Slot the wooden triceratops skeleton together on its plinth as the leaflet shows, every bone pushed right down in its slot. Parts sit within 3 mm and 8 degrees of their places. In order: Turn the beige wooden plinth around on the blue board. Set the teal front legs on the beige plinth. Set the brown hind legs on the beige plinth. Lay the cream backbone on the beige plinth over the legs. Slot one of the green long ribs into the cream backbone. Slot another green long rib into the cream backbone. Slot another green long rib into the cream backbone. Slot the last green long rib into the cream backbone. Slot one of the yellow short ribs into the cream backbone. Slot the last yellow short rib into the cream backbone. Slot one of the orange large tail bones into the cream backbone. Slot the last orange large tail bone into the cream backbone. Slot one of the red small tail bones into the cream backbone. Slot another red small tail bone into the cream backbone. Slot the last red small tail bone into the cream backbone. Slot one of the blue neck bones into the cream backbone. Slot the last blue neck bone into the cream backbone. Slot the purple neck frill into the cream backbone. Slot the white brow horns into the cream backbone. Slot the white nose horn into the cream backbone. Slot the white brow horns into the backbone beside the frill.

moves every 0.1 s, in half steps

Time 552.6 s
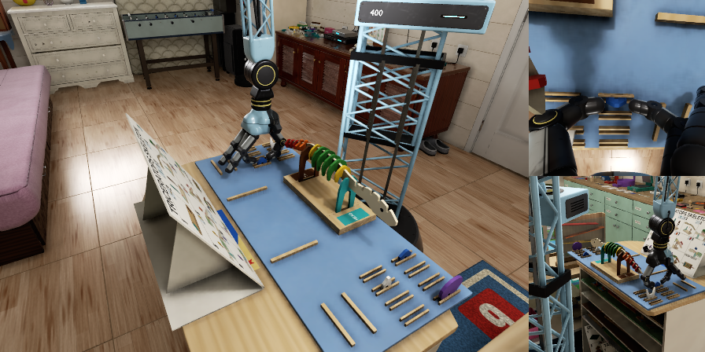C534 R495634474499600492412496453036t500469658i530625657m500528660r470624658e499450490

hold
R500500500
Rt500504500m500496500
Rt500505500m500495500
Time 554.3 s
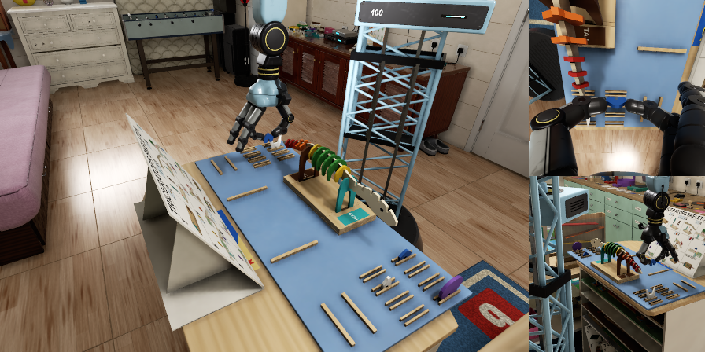C534 R501607467499600492412495454026t500474658i530604672m500523661r470606671e513426488

R555434433i500493504r500495503
R560446427t500505498i500493503m500491496
R564458420i500494503r500497502
R568468418
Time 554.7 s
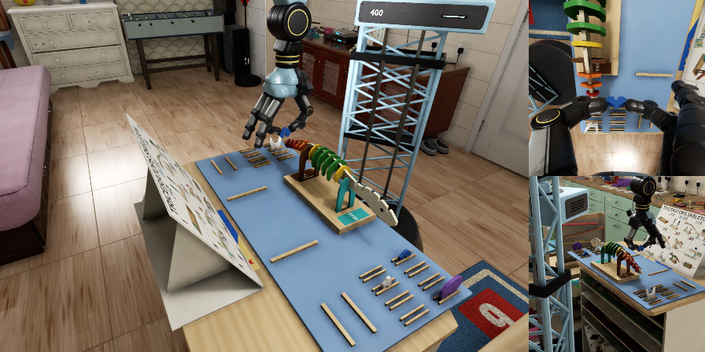C534 R513597451499600492412495454026t500474658i530596676m500523661r470602674e528415477

R569476416
R571482417
R570486414r500501499
R571492413
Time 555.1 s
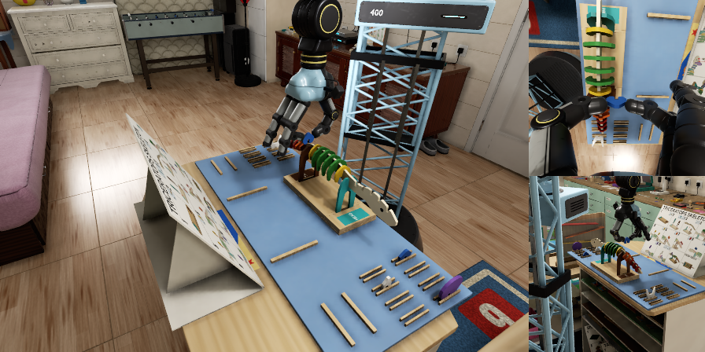C534 R527593434499600492411495454026t500474658i530595676m500523661r470602674e543412464

R571496413498498499500
R570500414r500498501
R568502418
R569506416
